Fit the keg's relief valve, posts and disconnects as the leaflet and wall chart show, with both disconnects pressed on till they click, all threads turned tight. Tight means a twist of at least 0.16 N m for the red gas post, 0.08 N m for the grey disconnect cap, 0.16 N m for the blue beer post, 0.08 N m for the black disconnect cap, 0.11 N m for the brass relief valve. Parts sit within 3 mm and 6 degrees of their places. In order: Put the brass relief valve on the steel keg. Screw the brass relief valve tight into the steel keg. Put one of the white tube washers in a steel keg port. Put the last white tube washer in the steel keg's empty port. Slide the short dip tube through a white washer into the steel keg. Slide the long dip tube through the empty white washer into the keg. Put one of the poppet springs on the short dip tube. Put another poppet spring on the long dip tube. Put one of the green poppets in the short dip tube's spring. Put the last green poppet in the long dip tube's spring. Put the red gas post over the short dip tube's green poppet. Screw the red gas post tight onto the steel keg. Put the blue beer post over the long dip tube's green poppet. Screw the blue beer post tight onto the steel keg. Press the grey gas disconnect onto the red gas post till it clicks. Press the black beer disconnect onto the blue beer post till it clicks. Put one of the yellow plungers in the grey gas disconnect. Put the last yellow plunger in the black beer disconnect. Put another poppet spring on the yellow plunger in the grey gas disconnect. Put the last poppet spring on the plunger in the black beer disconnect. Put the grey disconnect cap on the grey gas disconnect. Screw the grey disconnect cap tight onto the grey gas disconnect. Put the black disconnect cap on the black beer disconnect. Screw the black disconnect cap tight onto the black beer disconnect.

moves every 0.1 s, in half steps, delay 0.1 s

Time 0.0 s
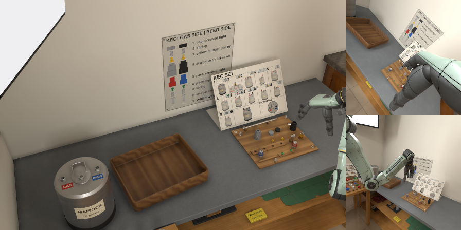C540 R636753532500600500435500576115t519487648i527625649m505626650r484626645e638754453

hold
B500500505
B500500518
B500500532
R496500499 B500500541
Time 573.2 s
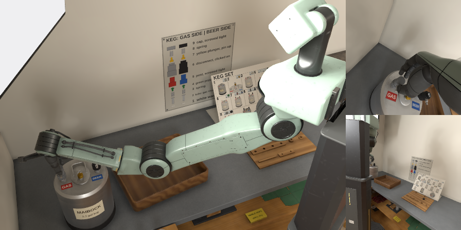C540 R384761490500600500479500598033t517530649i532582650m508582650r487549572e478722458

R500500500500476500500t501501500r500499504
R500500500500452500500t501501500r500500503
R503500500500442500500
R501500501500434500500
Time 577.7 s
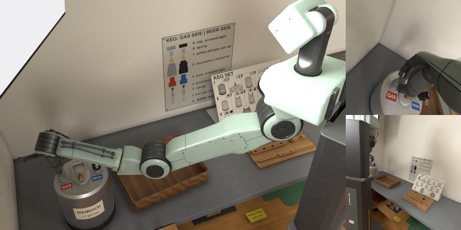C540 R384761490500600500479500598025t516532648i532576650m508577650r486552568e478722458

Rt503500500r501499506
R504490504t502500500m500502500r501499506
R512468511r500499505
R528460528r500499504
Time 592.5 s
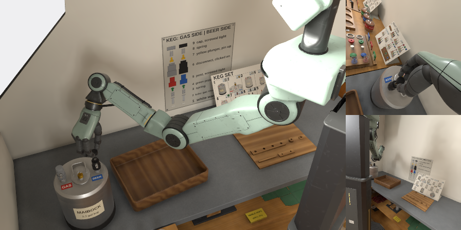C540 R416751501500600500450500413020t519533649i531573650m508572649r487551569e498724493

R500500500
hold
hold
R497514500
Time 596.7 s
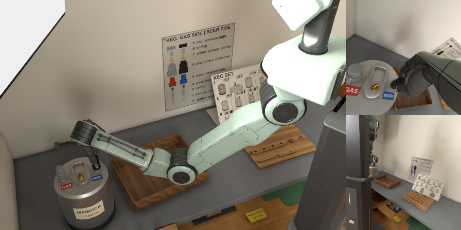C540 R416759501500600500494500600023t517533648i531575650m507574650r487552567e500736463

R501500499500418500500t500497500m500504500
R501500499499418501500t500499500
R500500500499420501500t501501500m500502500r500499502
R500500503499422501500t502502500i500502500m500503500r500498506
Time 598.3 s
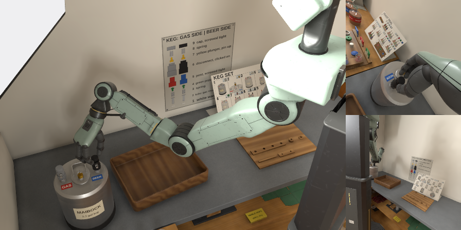C540 R416760501500600500446500416030t519532648i531580650m508580650r487548580e499726492

R500498500499488499500
R503500500t500499500i500494499m500495500
R503500500500510500500i500499499m500495500
R500500500500540500500m500495500
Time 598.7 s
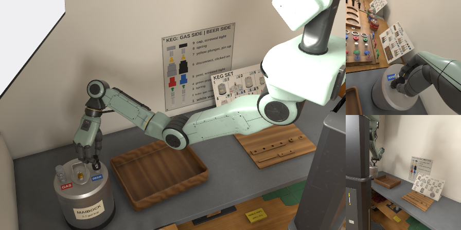C540 R416759501500600500456500410023t519533649i531575650m508575650r487548580e498724493

R501500501500564500500t500505499i500498499m500499499r500500499
R501500501500574500500t501510498i500495499m499498498r500500497
R503500500500578500500t501514497i499493498m499496497r500500496
R501500499500580500500m500494498r500500496
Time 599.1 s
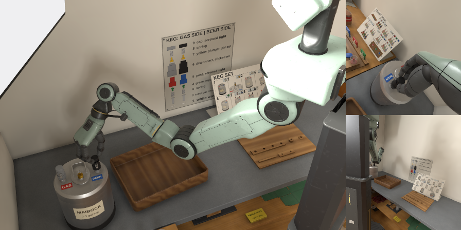C540 R416759501500600499418500442021t519534648i531574650m508574649r487549578e509738486

R499500499501582499500t502511498r500500497
R499500499503582500500t503510498i499493499m500494498r500500497
R501500499503580500500r500500497
R501500499501578501500r500501497
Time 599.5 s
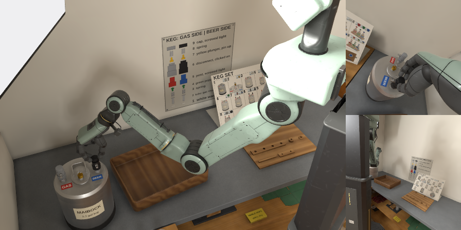C540 R416759501501600499400501494020t518535648i531573650m508574650r487549574e514744479

R499502499503578500500r500501497
R500502497501580499500
R500500497501580499500t502511497m500495498r500501497
R499500499501580499500
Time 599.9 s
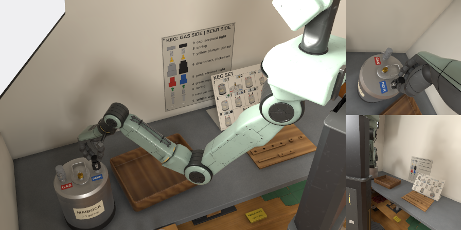C540 R416759501500600499419500559019t519535648i531573650m508574650r487550570e514746469

R500502497503582497500
R500500497503584497500r500501499
R499500499501570499500t501506499i499496499m500497499
R499502499501538499500t500501500i500499500m500499500r500500501
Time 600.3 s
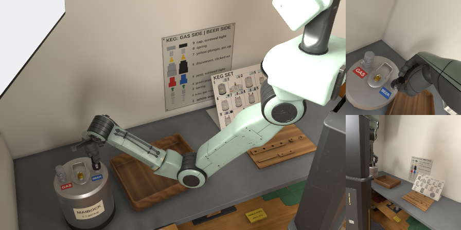C540 R416759501499600499469501595019t519535648i531573650m508574650r487551568e505740464

R500502497501512499500t500499500i500501500m500501500r500499501
R500500497500504497500
R499500499500484497500t501499500i500501500m500501500
R499502499501448499500t501499500i500501500m500501500
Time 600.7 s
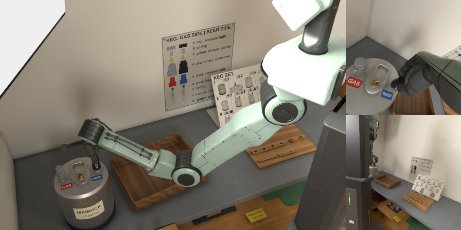C540 R416759501500600500478500598023t518533648i531575650m508576650r487550569e504739464

R500502500500424500500t500496500i500504500m500504500
R503500500499418501500t500497500m500504499
R501498501499418501500
R501500501499420501500t501501500i500503500m500502500r500499505
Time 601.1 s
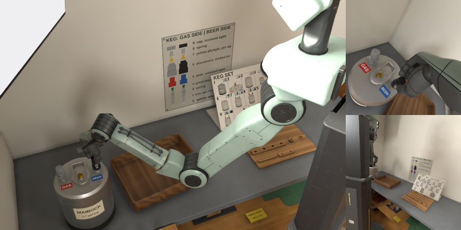C540 R415760501501600500435500576029t518530648i531578650m508579650r487550569e511745467

R499500501499420501500t501502500r500499506
R500500500499420501500r500498507
R501498501499422501500r500499506
R501500501497422500500
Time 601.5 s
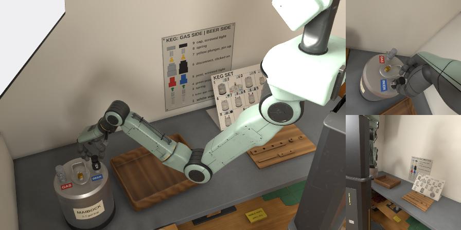C540 R415760501501600501403500524030t519531648i531581650m508581650r487549575e516746474

R500500503497422500500r500500503
R500500503497422500500
R499500501497420500500
R500498500497420500500
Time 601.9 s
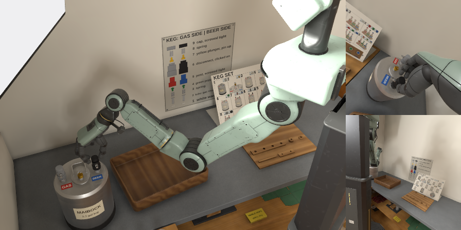C540 R416760501500600501406500465030t519532648i531581650m508581650r487548579e512741483

R501498501499422499500
R501498501499424499500
R500498500499440499500t500503500i499495499m500497500
R499498501499468499500t500504500i499493499m500495500
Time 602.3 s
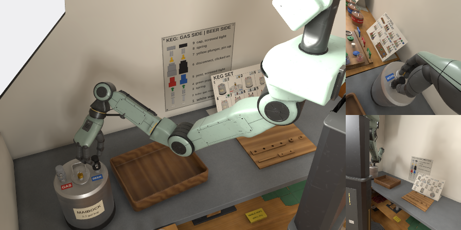C540 R416760501500600500448500414030t519532648i531581650m508581650r487548580e499726492

R500498500500490500500t500504500m500495500
Rt500499500i500496500m500495500
R503500500500500500500i500501500m500495500
R500500500m500498500
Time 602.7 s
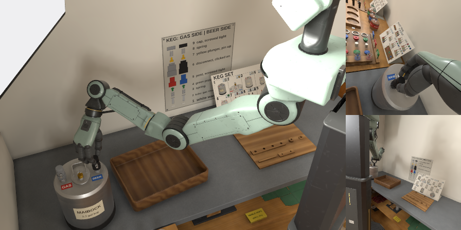C540 R416760501500600500456500410023t520533649i531575650m508575650r487548580e498724493

Rt500506499i500498499m500499499r500500499
R501500501500518500500t501509498i500496499m500498498r500500496
R501500501500548500500t500507499
R500500500500566500500t501507499m500497499r500500496
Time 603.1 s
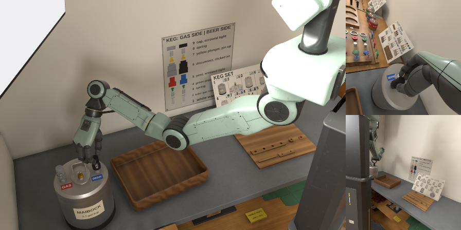C540 R415760501500600500451500413021t519534648i531575649m508574650r487548578e499726492

R501500499500574500500t501507499i499496500m499496499r500500497
R501500499500578500500t501509498i499495499r500500497
R501500499500580500500t501510497i499494498m500495498r500501497
R499500499501580501500t502512497m500494498r500501497
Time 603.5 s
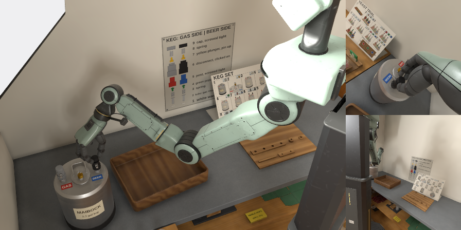C540 R416760501501600499409500459020t519535649i531574650m508574650r487548573e511741484

R500500500501580501500r500501497
R501500499503580500500r500501497
R500500497501580499500t502511497
R499500499501578499500
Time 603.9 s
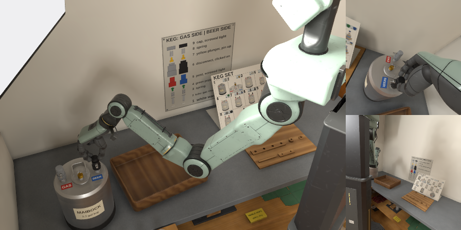C540 R416760501500600499401500513020t519536648i531574650m508574650r487550569e516746476

R499500499503578500500r500502499
R500500497503580500500
R499500499501580499500
R499500499501582496500
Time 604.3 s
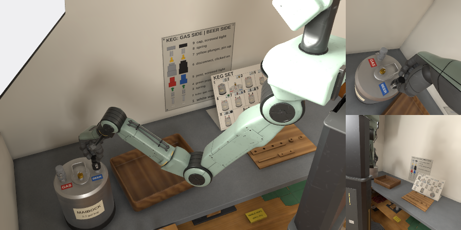C540 R416760501499600499426500568020t519535648i531574650m508574650r487552568e514746468

R499500499503584497500m500495498
R499500499503564497500t501505499i499497499m500498499
R499500499501532499500t500501500i500501500m500501500
Rt500499500
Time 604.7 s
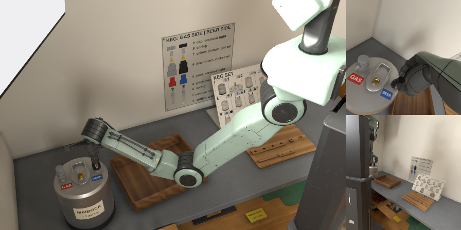C540 R416760501499600500476500597020t519535648i531574649m508574650r487552568e505740464

Ri500501500m500501500
R499500499500478497500t501499500i500501500m500501500
R499500499500442497500t501499500i500502500m500502500
R500500500500422500500t500497500i500503500m500503500
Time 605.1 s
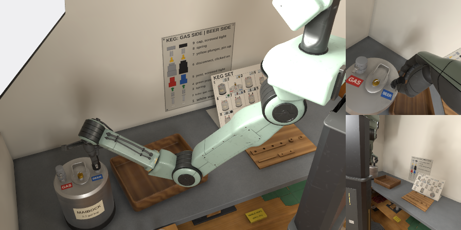C540 R415760501500600500473500596024t519533648i531576650m508576650r487552568e505740464

R503500500499418501500t500498500
R503500500499418501500t500499500i500502500m500502500r500499501
R501500501499418501500t500501500m500503500r500498506
R499500501499420501500i500501500m500502500
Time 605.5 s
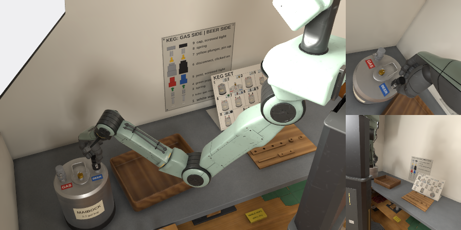C540 R416760501501600500422501563029t519531649i531579650m508579650r487552568e514746469

R500502503499422501500i500501500r500499507
R501500501497422500500r500499506
R501500501497422500500r500499505
R501500501497420500500
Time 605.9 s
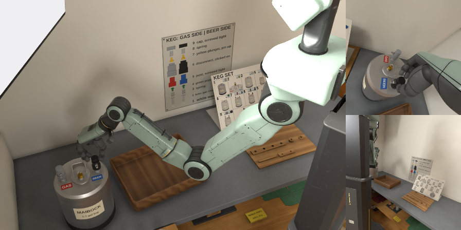C540 R416760501501600501400501499029t519532649i531580650m508581650r487549578e514744479

R501500501497420500500
R499500501497420500500r500500501
R499500501497420500500
R501498501497422500500
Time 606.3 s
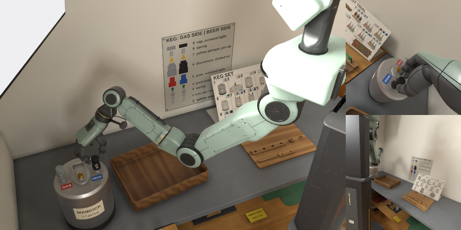C540 R416760501500600500415501448029t519532649i531580650m508581650r487549579e509738486

R501498501499424499500m500499500
R500498500500446500500t500504500i500497500m500496500
R500498500500474500500t500505500i500496500m500495500
Rm500495500
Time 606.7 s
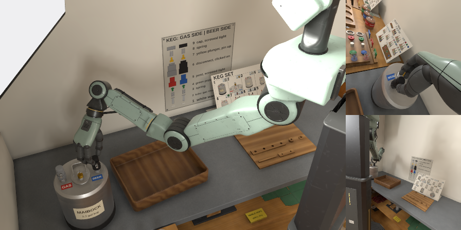C540 R415760501500600500455500411026t520533649i531579650m508578650r487549580e498724493

Rt500499500i500496500m500495500
R501500499499522499500i500496500m500498500
R500502500499552499500i500496500m500500499
R500500500500570500500t501507499i499501500m500498499r500500499
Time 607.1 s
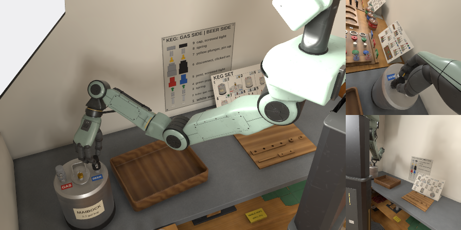C540 R416760501500600500450500413023t519533649i531575650m508574650r487549580e499726492

R503500500501576501500t501511498i499498499m500495498r500500497
R501500501501580501500t501515497i499496498m500493498r500500496
R499500499500582500500t501512497i499494498
R500500497500580500500t501512497i499493498m500492497r500500497
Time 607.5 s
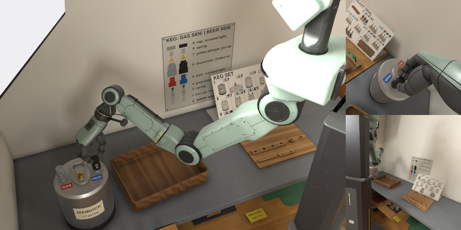C540 R416760501501600499408500462020t520536649i531575650m508574650r487549576e512741483

R500500497503580500500r500500497
R499500499503580500500r500500497
R499500499501578501500r500501497
R500500497501578499500i499495499r500501497
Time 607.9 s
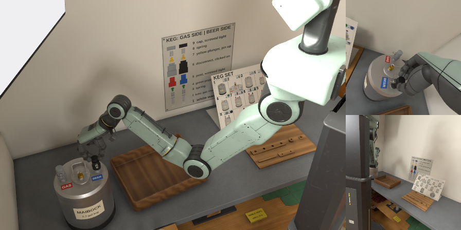C540 R416760501500600499401500516020t519535649i531574649m509574650r487549573e516746476

R499500499501580499500
R499500499501580499500r500501497
R499500499503580497500
R499500499503582497500
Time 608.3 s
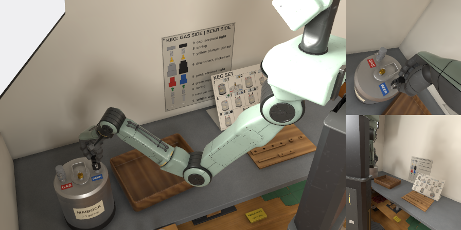C540 R416760501500600498428501570020t519535649i531574650m509574650r487550570e513746468

R499500499501582499500t501511497m499494497r500501499
R499498499501558499500t500504499i500498499m500497499
R499500499503526497500t501500500i500501500m501500500r500500501
Rt501500500m500501500r500499501
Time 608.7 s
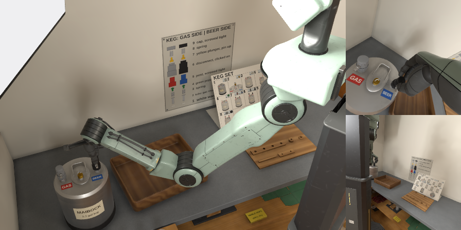C540 R416760501499600499478501598021t519535649i531574650m508574650r487551568e504739463

Rt501500500i500501500m500501500
R499500499500472500500t500499500i500501500m500501500
R499500499500436500500t500498500i500503500m500502500
R503500500500418500500t500496500i500505500m500504500
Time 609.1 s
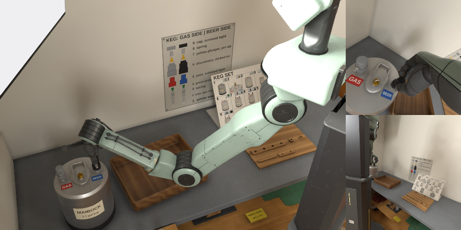C540 R415760501500600500471500596024t519533649i531576650m509576650r487550569e505740464

R503500503499416501500i500504500m500504499
R501500501499418501500t500499500r500500501
R500500500499420501500r500499505
R500502500499422501500r500499507
